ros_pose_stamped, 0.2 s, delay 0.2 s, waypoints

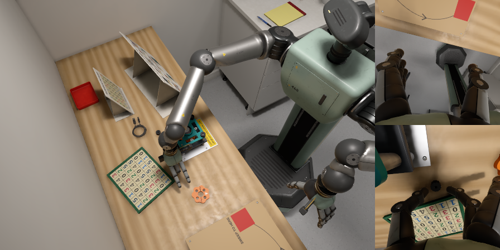R 671 -195 33, 1 6 -100, 17 98 6, 36, tips 0 -28 145, 23 102 129, 0 26 146, -23 103 129. L 439 283 276, 0 0 -100, 0 -100 0, 126, tips 0 76 145, 23 -74 147, 0 -74 147, -23 -74 147. Base. Camera 887 263 1222, -29 -43 -86, -80 60 -4
right_pose: {position: {x: 0.6709, y: -0.1947, z: 0.0333}, orientation: {x: 0.084, y: 0.996, z: 0.028, w: 0.001}}
right_gripper: {position: 0.0364}
right_thumb: {thumb_x: 0.0000, thumb_y: -0.0278, thumb_z: 0.1449}
right_index: {index_x: 0.0230, index_y: 0.1024, index_z: 0.1292}
right_middle: {middle_x: 0.0000, middle_y: 0.0263, middle_z: 0.1465}
right_ring: {ring_x: -0.0230, ring_y: 0.1030, ring_z: 0.1286}
left_pose: {position: {x: 0.4394, y: 0.2825, z: 0.2765}, orientation: {x: 1.000, y: 0.000, z: 0.000, w: 0.002}}
left_gripper: {position: 0.1261}
left_thumb: {thumb_x: 0.0000, thumb_y: 0.0757, thumb_z: 0.1449}
left_index: {index_x: 0.0230, index_y: -0.0741, index_z: 0.1465}
left_middle: {middle_x: 0.0000, middle_y: -0.0741, middle_z: 0.1465}
left_ring: {ring_x: -0.0230, ring_y: -0.0741, ring_z: 0.1465}
base: {forward: 0.0000, left: 0.0000, turn_left: 0.000}

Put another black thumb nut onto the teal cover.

right_pose: {position: {x: 0.6709, y: -0.1947, z: 0.0193}, orientation: {x: 0.089, y: 0.996, z: 0.028, w: 0.001}}
right_gripper: {position: 0.0374}
right_thumb: {thumb_x: 0.0000, thumb_y: -0.0277, thumb_z: 0.1446}
right_middle: {middle_x: 0.0000, middle_y: 0.0264, middle_z: 0.1464}
right_ring: {ring_x: -0.0230, ring_y: 0.1036, ring_z: 0.1280}
left_pose: {position: {x: 0.4394, y: 0.2820, z: 0.2764}, orientation: {x: 1.000, y: 0.000, z: -0.001, w: -0.001}}
base: {forward: 0.0001, left: -0.0005, turn_left: 0.000}
